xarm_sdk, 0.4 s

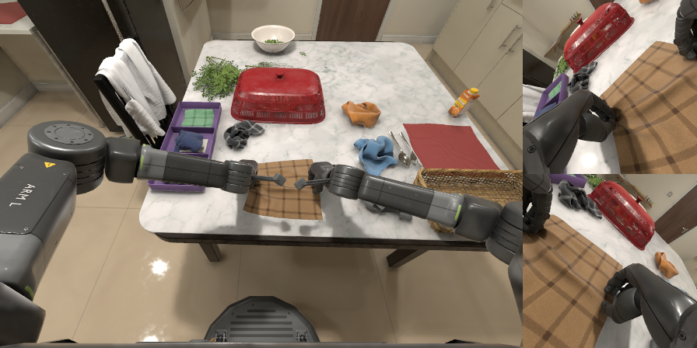R 493 -172 15, 5 1 -100, 99 9 5, 18, tips 15 32 123, 21 64 125, 4 65 125, -12 63 122, -27 65 109. L 500 32 15, 2 -1 -100, -100 9 -2, 0, tips 16 -47 121, 21 -58 126, 4 -54 124, -12 -51 121, -28 -53 109. Base. Head 0 52. Camera 78 -1 642, 60 0 -80, 0 -100 0
right.set_servo_cartesian([493.4, -171.9, 15.1, 177.0, -0.1, 95.0])
right.set_gripper_position(159)
right.move_thumb(14.9, 31.6, 123.2)
right.move_index(21.1, 63.7, 125.0)
right.move_middle(3.8, 65.3, 125.0)
right.move_ring(-12.5, 62.8, 121.7)
right.move_little(-27.4, 64.5, 109.2)
left.set_servo_cartesian([499.9, 32.4, 15.0, -178.7, -0.2, -95.2])
left.set_gripper_position(0)
left.move_thumb(15.8, -46.9, 121.5)
left.move_index(21.5, -58.4, 125.7)
left.move_middle(4.4, -54.1, 124.0)
left.move_ring(-12.5, -50.6, 121.4)
left.move_little(-27.8, -52.8, 109.5)
base.move(0.0, 0.0, 0.0)
head.move(0.0, 51.9)

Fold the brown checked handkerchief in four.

right.set_servo_cartesian([493.8, -172.3, 11.1, 177.0, -0.1, 95.0])
right.set_gripper_position(115)
right.move_thumb(15.8, 33.3, 123.7)
right.move_index(21.1, 61.3, 124.3)
right.move_middle(3.8, 62.8, 125.3)
right.move_ring(-12.5, 58.6, 121.7)
right.move_little(-27.2, 60.9, 109.2)
left.set_servo_cartesian([499.7, 32.7, 13.5, -178.8, -0.1, -95.2])
left.move_thumb(18.5, -69.7, 109.4)
left.move_index(19.8, -39.2, 117.6)
left.move_middle(4.3, -48.3, 121.4)
left.move_ring(-12.5, -50.5, 121.4)
base.move(0.1, 0.1, 0.0)
head.move(-0.1, 51.8)
